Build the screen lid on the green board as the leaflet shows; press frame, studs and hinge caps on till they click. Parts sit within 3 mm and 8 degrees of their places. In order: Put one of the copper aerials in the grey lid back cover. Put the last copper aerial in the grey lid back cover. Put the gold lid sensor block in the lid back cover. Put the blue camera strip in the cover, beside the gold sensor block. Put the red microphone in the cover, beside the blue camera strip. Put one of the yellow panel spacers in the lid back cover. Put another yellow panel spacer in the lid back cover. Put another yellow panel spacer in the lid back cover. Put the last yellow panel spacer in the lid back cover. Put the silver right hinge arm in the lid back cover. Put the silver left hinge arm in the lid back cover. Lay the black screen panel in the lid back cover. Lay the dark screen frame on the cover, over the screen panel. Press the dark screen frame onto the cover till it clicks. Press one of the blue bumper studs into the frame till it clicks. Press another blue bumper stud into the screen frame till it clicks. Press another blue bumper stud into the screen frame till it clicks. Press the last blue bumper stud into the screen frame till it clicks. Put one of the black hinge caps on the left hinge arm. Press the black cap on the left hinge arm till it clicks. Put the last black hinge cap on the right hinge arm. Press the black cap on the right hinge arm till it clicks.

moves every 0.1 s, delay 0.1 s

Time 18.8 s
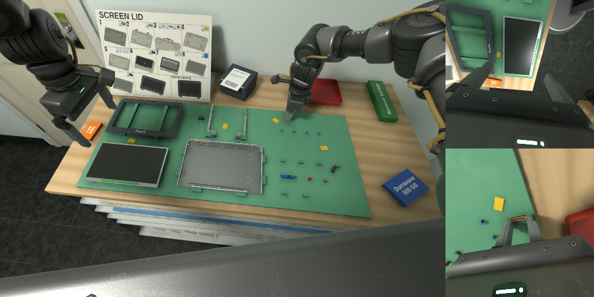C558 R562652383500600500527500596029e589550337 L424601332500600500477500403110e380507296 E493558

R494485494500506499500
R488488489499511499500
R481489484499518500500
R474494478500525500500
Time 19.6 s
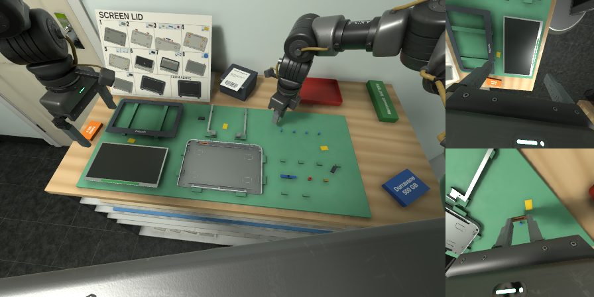C558 R546643370500600500571500571029e590547337 L424601332500600500477500403110e380507297 E493558

R461500467499537500500e481507505 Le500501500
R462500468499536501500e476499506 Le500501500
R465501471500533500500e475499505 Le500500500
R471508475500527500500e479508503
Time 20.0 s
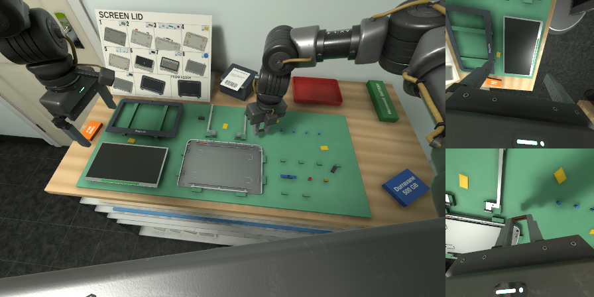C558 R530643356500600500597500525029e582549339 L424600332500600500477500403110e380507297 E493558

R478516480499522500500
R485515487500515500500
R491511493500509500500
R496505496
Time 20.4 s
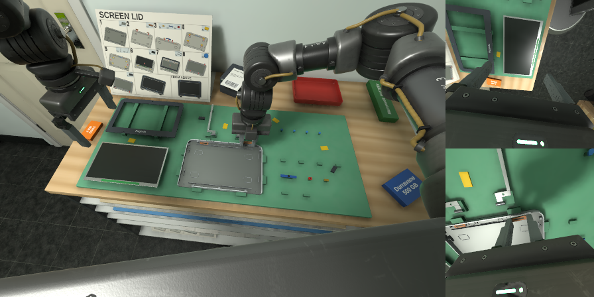C558 R520647348500600500600500492029e574554340 L424601332500600500477500403110e380507297 E493558

R499501498500501501500
hold
R501500500500500500500
hold
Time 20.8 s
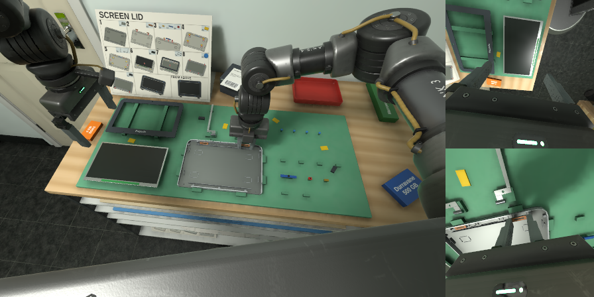C558 R519649347500600500599500489029e574555340 L424601332500600500477500403110e380507297 E493558

hold
hold
R500499501
hold
hold
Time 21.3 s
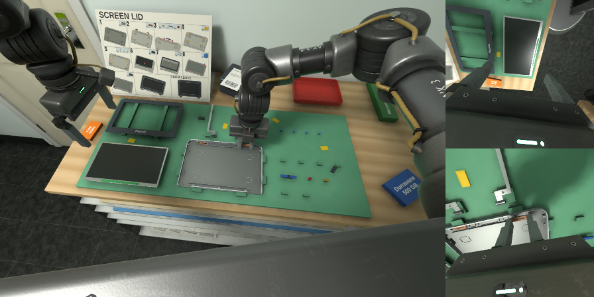C558 R519649347500600500599500489029e574555340 L424601332500600500477500403110e380507297 E493558

hold
R500502500
R500503500
R500503499
R500503499
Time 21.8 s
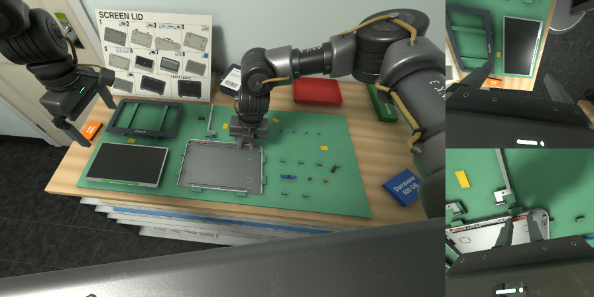C558 R519649347500600500599500489029e574556340 L424601332500600500477500403110e380507297 E493558

hold
hold
hold
R501500500500500500510
R501500500500500500505
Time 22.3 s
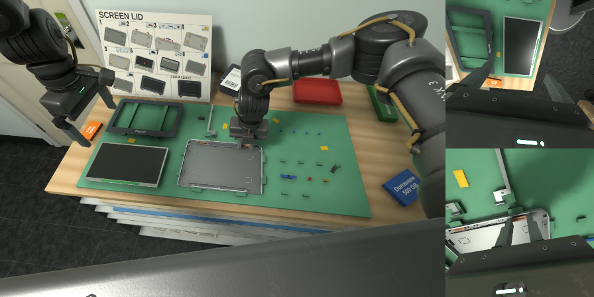C558 R519650347500600500599500489029e573556340 L424601332500600500477500403110e380507297 E493558

R500500500
hold
hold
hold
R500493500
